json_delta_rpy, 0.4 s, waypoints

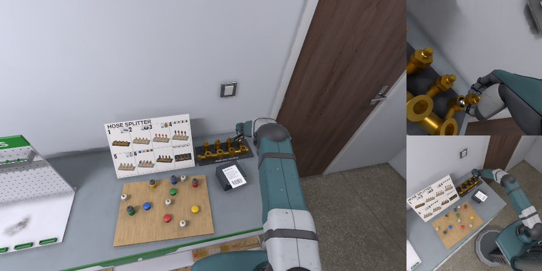R 802 -63 88, 11 -19 -98, 99 15 9, 22, tips 16 30 124, 25 66 125, 7 68 125. Base. Camera 20 172 928, 69 -1 -73, -2 -100 0

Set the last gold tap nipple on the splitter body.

{"arm": {"position": {"x": 1.4, "y": 2.3, "z": -9.1}, "rotation": {"roll": 0.1, "pitch": -0.1, "yaw": 0.1}, "grip": 0.08, "thumb": {"thumb_x": 5.0, "thumb_y": 37.5, "thumb_z": -18.8}, "index": {"index_x": -3.6, "index_y": -18.1, "index_z": -6.0}, "middle": {"middle_x": -1.2, "middle_y": -21.1, "middle_z": -9.0}}}
